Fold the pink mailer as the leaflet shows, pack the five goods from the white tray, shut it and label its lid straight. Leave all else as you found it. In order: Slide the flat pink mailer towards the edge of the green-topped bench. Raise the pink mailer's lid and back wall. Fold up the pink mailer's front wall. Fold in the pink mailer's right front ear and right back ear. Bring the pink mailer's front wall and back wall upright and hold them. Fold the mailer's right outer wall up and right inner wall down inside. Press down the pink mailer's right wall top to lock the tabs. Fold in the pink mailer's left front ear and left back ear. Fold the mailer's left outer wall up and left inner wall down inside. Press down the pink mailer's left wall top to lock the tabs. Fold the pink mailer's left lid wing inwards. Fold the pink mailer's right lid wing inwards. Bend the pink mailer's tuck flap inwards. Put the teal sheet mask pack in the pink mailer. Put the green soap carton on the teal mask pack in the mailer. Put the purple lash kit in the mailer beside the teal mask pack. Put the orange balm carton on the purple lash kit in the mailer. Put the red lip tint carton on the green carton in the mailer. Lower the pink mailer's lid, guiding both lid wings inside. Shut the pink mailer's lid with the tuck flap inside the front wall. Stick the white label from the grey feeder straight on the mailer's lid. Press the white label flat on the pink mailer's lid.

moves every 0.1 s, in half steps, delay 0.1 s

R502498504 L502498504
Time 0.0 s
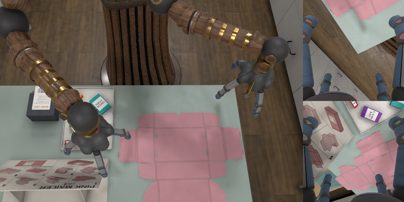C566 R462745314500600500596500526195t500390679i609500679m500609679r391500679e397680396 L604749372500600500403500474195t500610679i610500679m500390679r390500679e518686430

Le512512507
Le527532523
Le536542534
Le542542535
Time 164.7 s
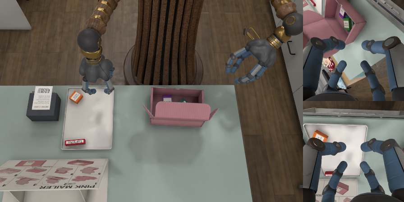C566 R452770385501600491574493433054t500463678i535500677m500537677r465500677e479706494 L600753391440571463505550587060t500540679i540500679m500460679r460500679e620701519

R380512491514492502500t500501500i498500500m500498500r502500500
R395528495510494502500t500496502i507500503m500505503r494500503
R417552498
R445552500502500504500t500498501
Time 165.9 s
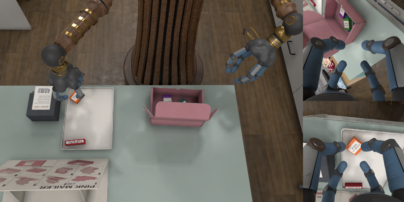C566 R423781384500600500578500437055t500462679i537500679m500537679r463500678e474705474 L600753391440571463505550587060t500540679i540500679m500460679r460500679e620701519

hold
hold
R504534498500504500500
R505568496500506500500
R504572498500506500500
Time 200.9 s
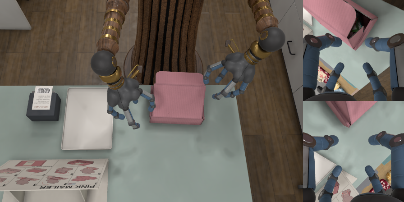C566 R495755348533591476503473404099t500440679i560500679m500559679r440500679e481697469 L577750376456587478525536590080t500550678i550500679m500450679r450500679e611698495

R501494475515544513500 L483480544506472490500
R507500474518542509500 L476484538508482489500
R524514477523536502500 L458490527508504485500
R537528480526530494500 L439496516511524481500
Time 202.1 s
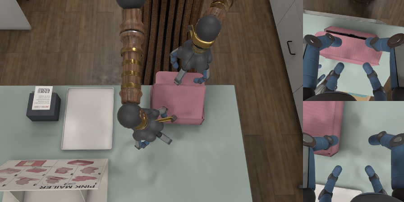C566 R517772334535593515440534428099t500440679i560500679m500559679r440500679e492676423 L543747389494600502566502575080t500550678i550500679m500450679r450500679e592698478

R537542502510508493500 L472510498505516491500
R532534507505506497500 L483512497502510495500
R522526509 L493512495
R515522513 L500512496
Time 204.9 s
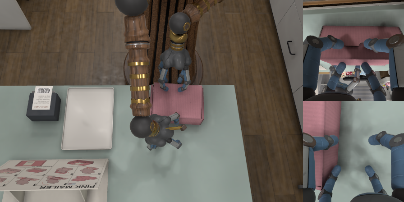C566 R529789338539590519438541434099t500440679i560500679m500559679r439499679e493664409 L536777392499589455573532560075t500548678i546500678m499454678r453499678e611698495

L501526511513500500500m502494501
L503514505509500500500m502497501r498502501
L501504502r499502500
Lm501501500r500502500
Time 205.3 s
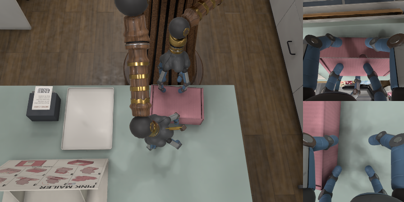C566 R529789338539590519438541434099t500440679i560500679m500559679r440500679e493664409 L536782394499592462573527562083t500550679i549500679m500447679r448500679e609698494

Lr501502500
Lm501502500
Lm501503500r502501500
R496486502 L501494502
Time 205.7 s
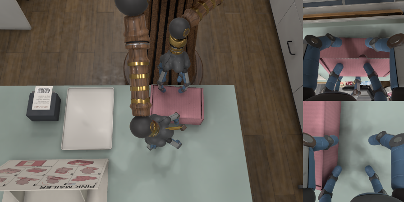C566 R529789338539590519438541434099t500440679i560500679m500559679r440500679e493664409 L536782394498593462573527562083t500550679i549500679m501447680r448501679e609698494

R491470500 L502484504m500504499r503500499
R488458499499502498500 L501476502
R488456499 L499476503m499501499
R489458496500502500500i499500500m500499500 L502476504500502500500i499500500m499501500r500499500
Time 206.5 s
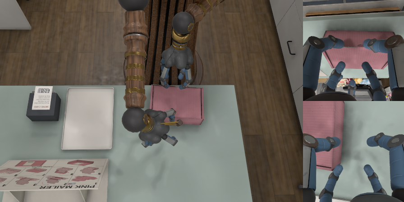C566 R522772337539591516437539433084t500448679i552500679m500552679r447500679e493677425 L537772394496593463573528562065t500542679i542500679m500458679r457500679e611698495

R475456535481492507500t500512500i488500500m500488500r512500500 L526452481510500515500t500489500i487500500m500512500r512500500
R475462541477490507500t500512500i488500500m500488500r512500500 L531450476511498517500t500488500i487500500m500513500r512500500
R475460545474488506500t500512500i488500500m500488500r512500500 L533444473513498518500t500488500i487500499m500513500r512500500
R471456554470486508500t500512500i487500500m500487500r512500500 L539436466515498522500t500490500i493500499m500506500r511500500
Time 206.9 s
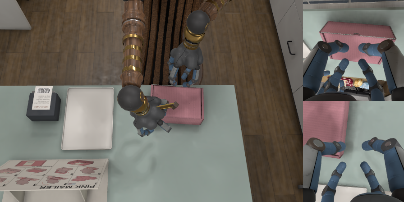C566 R516762343534594504440525424056t500463679i539500679m500538679r461500679e492688442 L542761389486594470570531565037t500528679i527500680m500472679r470500679e612698496

R467454560467484509500t500511500i488500500m500488500r512500500 L543430461514498524500t500495500i495500499m500506499r506500500
R465452566463482511500t500505500i494500500m500494500r505500500 L549426459518498527500t500499500m500503499r502500499
R464450568459480511500t500503500i495500500m500495500r506500500 L550420456518496529500t500496498i492500497m500509497r506500497
R459448571459482511500t500503499i495500498m500495498r504500498 L552420455518496529500t500499500i499500500m500501500r501500500
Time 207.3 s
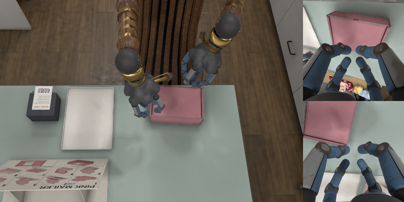C566 R508751355527595482449498414033t500474679i527500679m500527679r472500679e485697468 L552745381468593481562535570023t500521679i520500679m500478679r478500679e609699492

R453448572461482510500t500501500i498500500m500498500r501500500 L550424456518498529500t500496498i495500497m500505497r506500497
R440454569462484505500i499500500r502500500 L542434462516498523500t500493497i491500495m500509495r511500495
R425464565469490500500 L533450471513498518500t500501501i502500501m500499501r500500501
R404474560474494493500r501500500 L519468484510498511500i505500503m500496503r496500503
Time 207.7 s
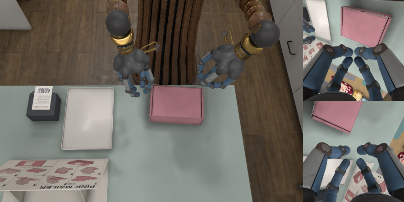C566 R497741370525588459461470413029t500475679i525500679m500525679r474500679e474698498 L561730372450586491553538576009t500515676i513500675m500486675r486500675e600698480

R389484556480498487500 L508486494
R379490554485500483500
R377492553487500482500 L501498502500500500500
R376492551487500482500e491488537
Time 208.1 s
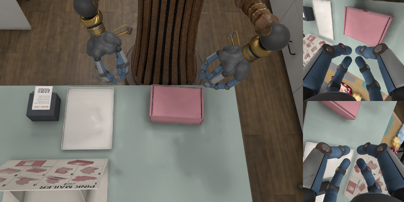C566 R473737381534579448459463417030t500475679i525500679m500525679r475500679e468694518 L563727371448585494551537577020t500520679i519500679m500481679r481500679e597698475

R376494551487502482500e493492521 L503500501
R378492550488502484500e498498505
R378494550489502483500e500504487
R378492550489500481500e498510468
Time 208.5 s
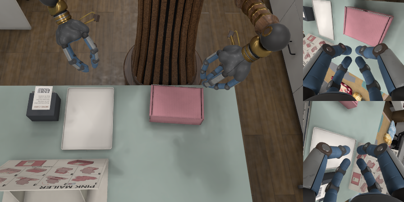C566 R446735392543569441453461421030t500475679i525500679m500525679r475500679e467693524 L563727371447585494551537577020t500520679i519500679m500481679r480500679e597698475

R378492550488500484500
R398494543489502487500
R430496530493502490500
R449496523497500493500
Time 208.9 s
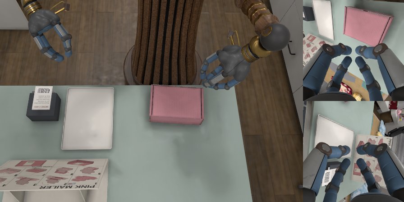C566 R422733401550557435448460424030t500475679i525500679m500525679r475500679e467695515 L562727371448585494551537577020t500520679i519500679m500481679r480500679e597698475

R452496521497500495500
R454496520497500493500
R462498518497500495500e493504448
R473502513498500496500e479498488
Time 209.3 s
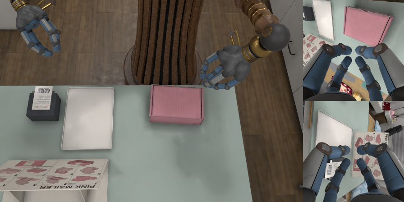C566 R411732405553552433446460426030t500475679i525500679m500525679r475500679e467697501 L563727371448585494551537577020t500520679i519500679m500481679r480500679e597698475

R475500512498500496500e468494516
R477498511496500497500e463490529
R475498512496502497500e459488535
R475498512496502497500e459486535
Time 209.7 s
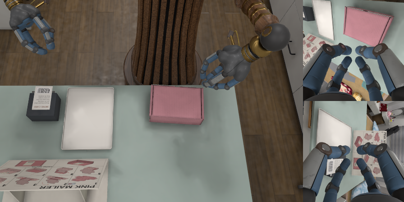C566 R405733407555549433445461426030t500475679i525500679m500525679r475500679e460696503 L563727371448585494551537577020t500520679i519500679m500481679r480500679e597698475

R475498512496502497500e459486531
R474498510496502497500
R466506508489500496500e451480522
R448518498479500494500e419466526
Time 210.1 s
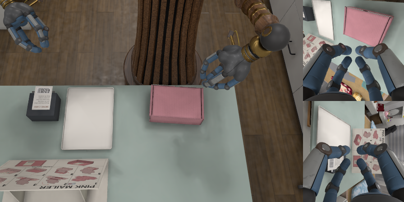C566 R399733409556546431444460428030t500475679i525500679m500525679r475500679e451693510 L563727371447585494551537577020t500520679i519500679m500481679r480500679e597698475

R439530489473502495500e410464512
R447538477470502497500e421470487
R465538473471502501500e434474474
R482524482483504502500
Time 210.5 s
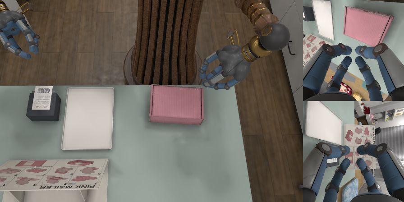C566 R387739405558529424442449436030t500475679i525500679m500525679r475500679e432685511 L562727371448585494551537577020t500520679i519500679m500481679r480500679e597698475

hold
hold
hold
hold
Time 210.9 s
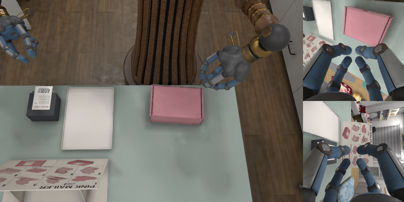C566 R386741403557525422442445440030t500475679i525500679m500525679r475500679e428684509 L563727371447585494551537577020t500520679i519500679m500481679r480500679e597697475

hold
L499498503
R504498503
hold
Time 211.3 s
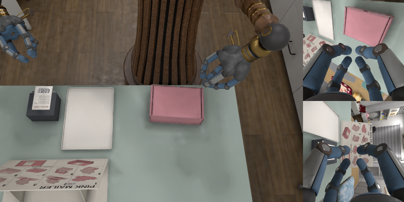C566 R385741403557526422442445440030t500475679i525500679m500525679r475500679e428684509 L562727371448585494551537577020t500520679i519500679m500481679r480500679e597697475

hold
hold
hold
R502502504 L501502502
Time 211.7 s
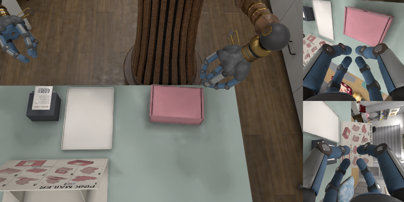C566 R386741404557526422442445440030t500475679i525500679m500525679r475500679e429684509 L563727371447585494551537577020t500520679i519500679m500481679r480500679e597697475

R502512504e495512498 L501512502e495514498
R503524501e496528500 L504526503e496530497
R503536501e497538499 L502538504e499540498
R502544504e496538495 L504546503e500540500
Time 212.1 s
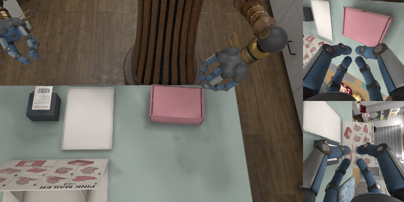C566 R386746404557526422442445440030t500475679i525500679m500525679r475500679e428687509 L563731371448585494551537577020t500520679i519500679m500481679r480500679e597701475

R502546504e493538495 L503548501e501540502
R501542502e496538495 L501544502e500540500
R503538501e496540497 L502540504e497540499
R504538503e497540499 L502538504e497540499
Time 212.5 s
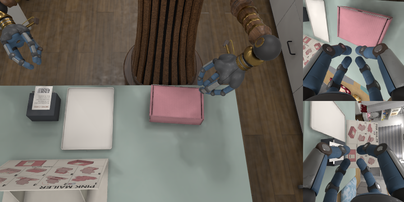C566 R386756404557525422442445440030t500475679i525500679m500525679r475500679e428695509 L563742371447585494551537577020t500520679i519500679m500481679r480500679e598709475

R504538503e496540497 L501538502e499540498
R501538502e496538497 L503538501e499540498
R503536501e496538497 L504538503e499540498
R501536502e497538499 L504538503e497540499
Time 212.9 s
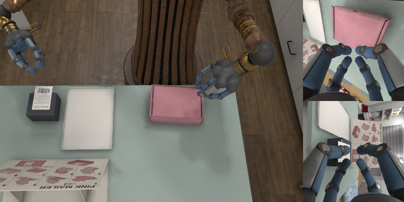C566 R386765404557525422442445440030t500475679i525500679m500525679r475500679e428704509 L563750371448585494551537577020t500520679i519500679m500481679r480500679e598718475

R502536504e497540499 L501538502e497540499
R502536504e497540499 L501536502e498540496
R503536501e499540498 L503538501e498540496
R503534501e499540498 L501536502e496540497
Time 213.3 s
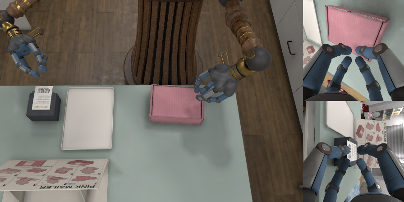C566 R386774404557526422442445440030t500475679i525500679m500525679r475500679e428713509 L563759371448585494551537577020t500520679i519500679m500481679r480500679e597727475

R503526501e501540502 L502528504e496540495
R502514504e499528503 L502516504e496528495
R502504504e498510501 Le498510496
Re496498497
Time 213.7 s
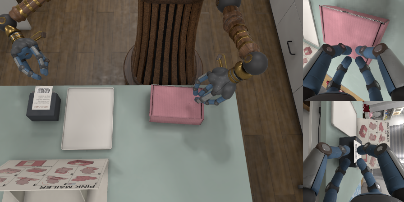C566 R386779404557526422442445440030t500475679i525500679m500525679r475500679e428721510 L562764371447585494551538577020t500520679i519500679m500481679r480500679e597735475

hold
hold
hold
R510514475485498501500
R518526449471498501500
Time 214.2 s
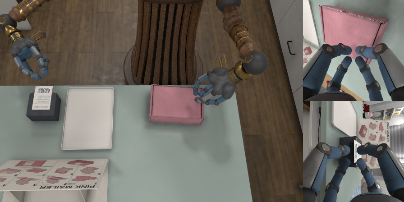C566 R386779404557526422442445440030t500475679i525500679m500525679r475500679e428721509 L563764371448585494551537577020t500520679i519500679m500481679r480500679e597735475

R523520442479500499500e475494452
R518506451t500503500i497500500m500496500r502500500e485494478
R511500472499502503500t500505500i494500500m500494500r505500500
R506498490t500505500m500494499
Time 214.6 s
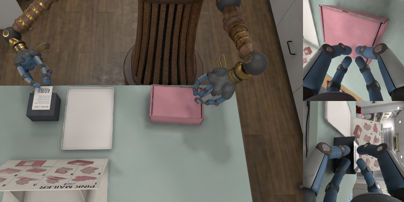C566 R390782391558514420442438447027t500477679i523500679m500523680r476500679e424720500 L562764371448585494551537577020t500520679i519500679m500481679r480500679e597735475

R502496499t500505500i494500499m500493499r505500500
R502496499500500500500t500505500i494500500m500494500r505500500
R501498497t500505500i494500500m500495500r505500500
R501500497t500505500i495500500m500495500r505500500
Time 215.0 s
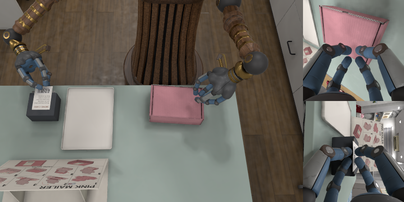C566 R390782390557515419442437448015t500482679i517500679m500517679r481500679e424720500 L563764371448585494551537577020t500520679i519500679m500481679r480500679e597735475

R503498496t500505500i494500500m500494500r505500500
Rt500505500i494500500m500499500r505500500
Rt500501499i494500499r506500499
Ri498500499r506500500
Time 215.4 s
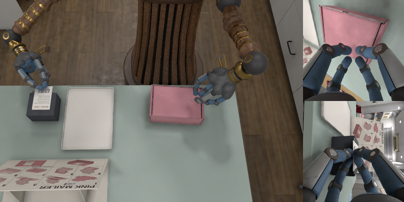C566 R390782390557515419442437448007t500487680i512500680m501513680r486500679e423720499 L563764371448585494551537577020t500520679i519500679m500481679r480500679e597735475

Rr506500499
Rt500502499i495500497m499497498r503500498
Rt500508496i487500493m499489494r510500493
Rt500513493i479500488m499482489r517500488
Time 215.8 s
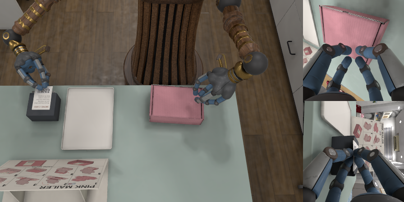C566 R390782390557515419442437448009t500486679i512500680m501514680r489500680e423720499 L562764371448585494551537577020t500520679i519500679m500481679r480500679e597735475

R502496499t500515491i475499484m500477486r522500485
R503488501494500501500i476499485
R502478504488500499500m500479488r521500487
R502468508488500499500i477499486
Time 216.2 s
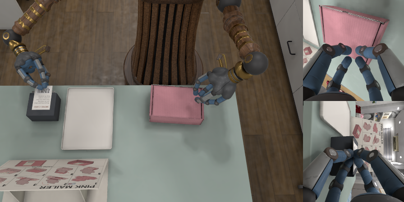C566 R390781389558513419443436449004t500488678i510500679m500512678r490500678e423720499 L563764371448585494551537577020t500520679i519500679m500481679r480500679e597735475

R501456515m501481488
R502438523503500501500t500510495i484500490m501487492r515500491e534514537
R508428530512500501500i483500489m501486491e542516546
R531436523513500500500t500511494r516501490e553520541
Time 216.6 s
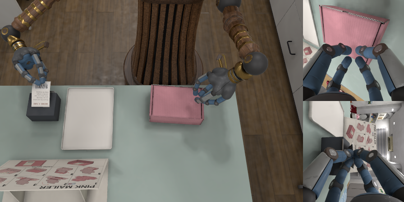C566 R390772392557511419442435451003t500488678i509500680m500511679r490500679e428722504 L562764371448585494551537577020t500520679i519500679m500481679r480500679e597735475

R555454513511500499500t500513492i479499487m501483489r519500488
R568476503506500499500t500514492i478499486m501480488r521500487
R568490498
R569498495e561520497
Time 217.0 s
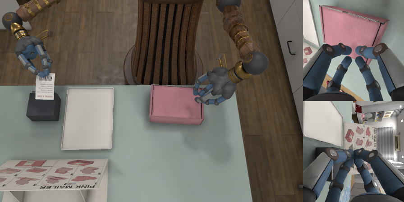C566 R401762395556518419442439446003t500489678i510500679m500512678r490500679e447729511 L563764371447585494551537577020t500520679i519500679m500481679r480500679e597735475

R567498496501498497500t500514491m501481488e546510513 L501498502
R569498495502498499500e528498535
R571498499e511490555
R580498499500498500500e510486562
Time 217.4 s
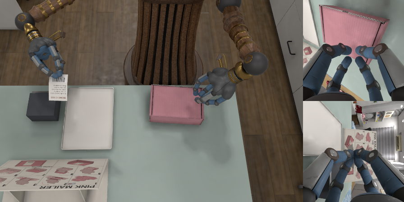C566 R413761393555519419441440446003t500489678i510500679m500512679r490500679e455731514 L563764371447585494551537577020t500520679i519500679m500481679r480500679e597735475

R596498496499500498500e523486560
R608498494e530486557
R613498494502500499500
R613500494
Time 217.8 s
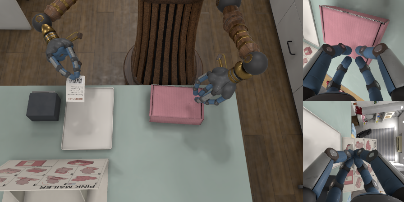C566 R433761392555519419441440446003t500489678i510500679m500512679r490500679e460727528 L563764371448585494551537577020t500520679i519500679m500481679r480500679e597735475

R613498494500500500500
R611498495500500500500e516484543
R612500497502500499500e512482539
R612500497502500499500e513486531
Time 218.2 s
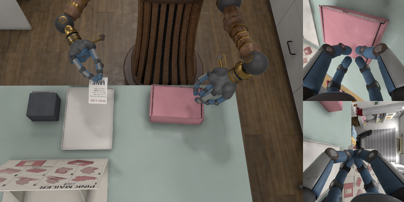C566 R457760390554520418440440446003t500489678i510500679m500512679r490500679e465724538 L563764371447585494551537577020t500520679i519500679m500481679r480500679e597735475

R611498495e513488527
R611498495502502499500m502481489r521500486e510490522
R611498495
R611498495
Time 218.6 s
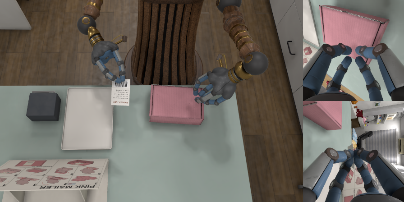C566 R481760388553520418439441447003t500489678i510500679m500512679r490500679e468721544 L563764371447585494551537577020t500520679i519500679m500481679r480500679e597735475

R611498495501500502500
R608500494 L498498501
R604500494502502499500 L495498498499504503500
R596502496 L486496494499508507500
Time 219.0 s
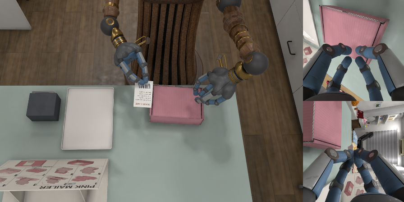C566 R508759385552521417439441447003t500489678i510500679m500512679r490500679e472721545 L562764371447585494552538577020t500520679i519500679m500481679r480500679e597735474

R584506495 L471494485502512513500
R573512494 L456492479502518517500
R561516493 L447490473502524521500
R555518494t500515491i479499487m502482489r521501486 L440488469501528524500
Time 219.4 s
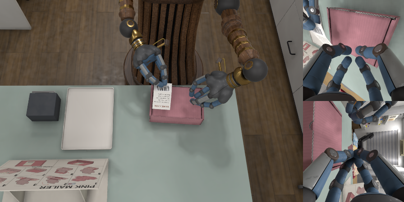C566 R524761384551521417438442447003t500489678i510500679m500512679r490500679e474723543 L556763368440580500555542572020t500520679i519500679m500481679r480500679e593734468

R554516492t500512493i484499491m502487492r516501490 L438486468499528525500
R544512494 L448488474499522521500
R524508499t500511493i485499491m502488493r515500491 L472492489501512511500
Rm499485491
